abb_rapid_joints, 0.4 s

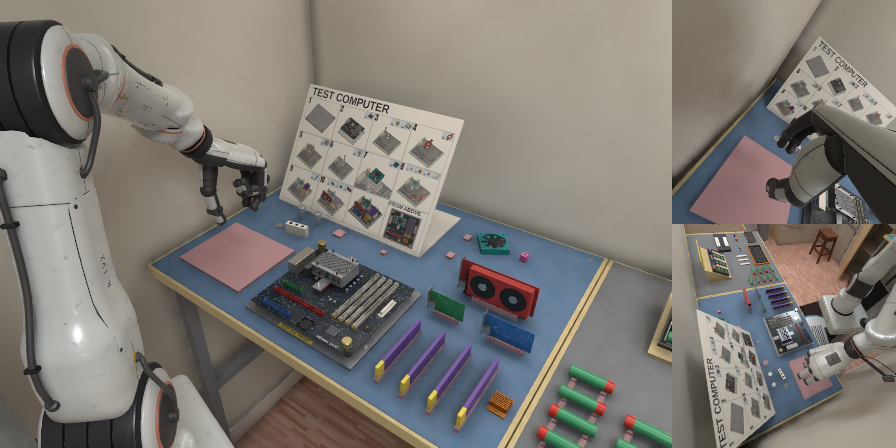R joints -57 7 113 -51 47 57, 430 432 110, -2 -1 -100, 97 23 -2, 60, tips 22 26 177, 34 106 178, 9 107 178, -14 57 93, -30 55 84. Torso joints 406. Base. Camera 65 -424 667, 49 67 -56, 79 -61 -4
MoveAbsJ [-56.8,6.7,112.7,-51.3,46.6,57.4], vmax, fine, tool0;
g_MoveTo 59.5;
Set_thumb [21.7,25.7,177.0];
Set_index [33.7,106.4,178.1];
Set_middle [8.6,106.7,178.3];
Set_ring [-13.7,56.8,93.4];
Set_little [-30.0,55.2,84.4];
Set_torso [405.6];
Set_base [0.0,0.0,0.0];

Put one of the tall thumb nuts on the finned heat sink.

MoveAbsJ [-53.9,12.7,104.3,-54.0,53.8,60.9], vmax, fine, tool0;
g_MoveTo 27.2;
Set_thumb [21.7,41.4,177.0];
Set_index [33.7,89.5,178.2];
Set_middle [8.6,91.2,178.4];
Set_ring [-13.7,56.7,93.4];
Set_little [-30.5,55.2,84.7];
